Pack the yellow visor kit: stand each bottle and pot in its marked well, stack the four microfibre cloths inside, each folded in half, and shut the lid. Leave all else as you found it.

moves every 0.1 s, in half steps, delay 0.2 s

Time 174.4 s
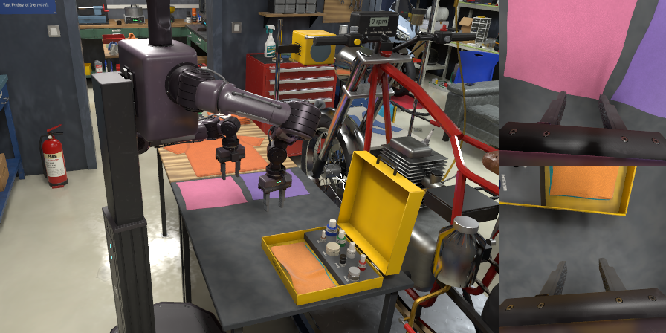C525 R524704593500600500412500453050e532598530 L483703651500600500588500547050e395659640

hold
R491500505 L495500503
R481500515500502500500 L491500509500502500500
R468498526 L486500516
R461500532500504500500 L481502524500504500500
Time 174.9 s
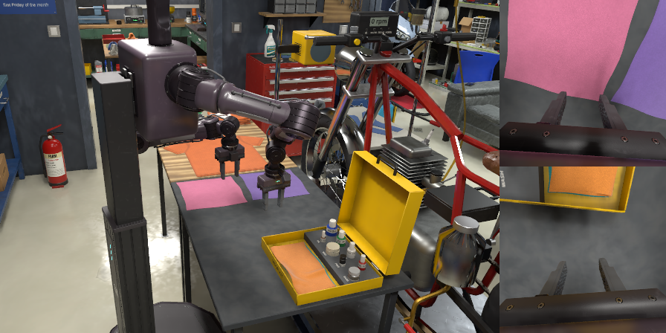C525 R523704594500600500412500453050e532598530 L482703652500600500588500547050e394659640

R451502540500506500500 L477502528500504500500
R440502550500506500500 L474502532500504500500
R432502556500506500500 L470504537500506500500
R428502561499508498500e501522583 L467504540500506500500
R425502563499508498500e494522591 L468504542500506500500
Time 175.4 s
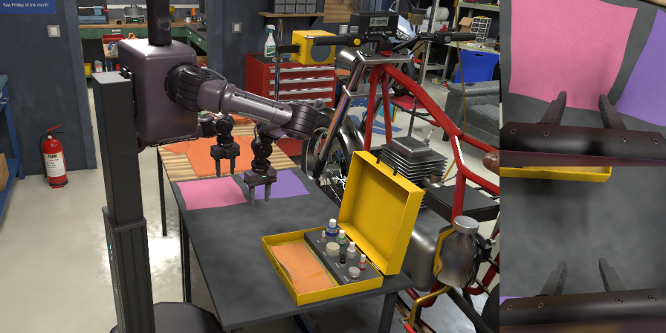C525 R510705605500600500410500457050e534603541 L477704659500600500590500543050e391658638

R425502563500508500500 L468504542500506500500
R425502563500508500500 L468504542502506499500
R426504562500508500500e476514592 L468504542502508499500
R427506559502508499500e473502594 L460506553500510500500
R431508557502508499500e465510584 L451512562501510502500
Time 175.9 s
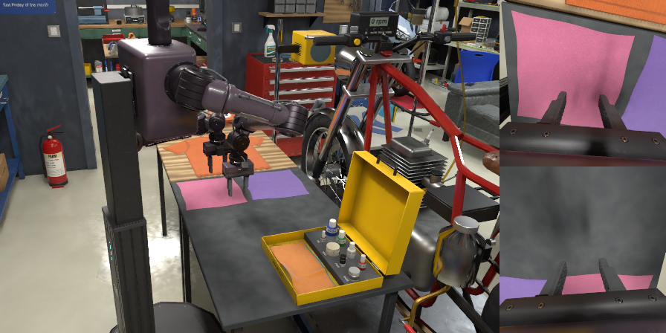C525 R491705621500600500407500464050e530610565 L469705669501600500592500538050e388656632

R437516552500506500500e460522569 L450522560501508502500
R446526544e459526556 L457530552500506500500
R462538531e465526537 L470538537e491500509
R476546519e473524521 L478544523e480502522
R488546511 L486546512
